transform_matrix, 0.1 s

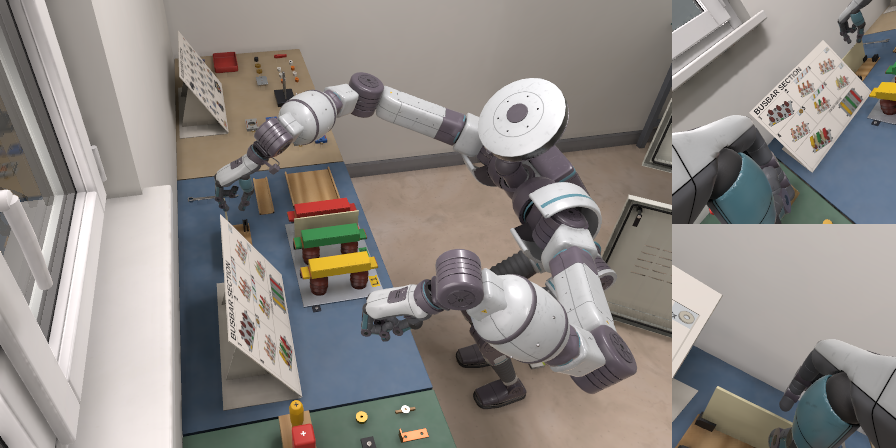R 990 -91 179, 7 1 -100, 99 -9 7, 12, tips 21 35 153, 23 81 155, 9 54 93. L 716 549 305, 0 0 -100, -91 42 0, 0, tips 30 -55 100, 26 -59 154, 8 -55 93. Base. Camera 988 1241 1262, -17 -73 -66, -98 21 2
right matrix: 0.090 0.994 0.067 0.990 0.996 -0.091 0.005 -0.091 0.011 0.066 -0.998 0.179; gripper: 0.012; thumb: 0.021 0.035 0.153; index: 0.023 0.081 0.155; middle: 0.009 0.054 0.093
left matrix: -0.417 -0.909 0.001 0.716 -0.909 0.417 0.003 0.549 -0.003 0.000 -1.000 0.305; gripper: 0.000; thumb: 0.030 -0.055 0.100; index: 0.026 -0.059 0.154; middle: 0.008 -0.055 0.093
base: 0.000 0.000 0.000

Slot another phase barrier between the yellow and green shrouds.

right matrix: 0.188 0.979 0.079 1.011 0.982 -0.188 -0.008 -0.094 0.007 0.079 -0.997 0.172
left matrix: -0.417 -0.909 0.001 0.716 -0.909 0.417 0.001 0.550 -0.002 0.000 -1.000 0.305
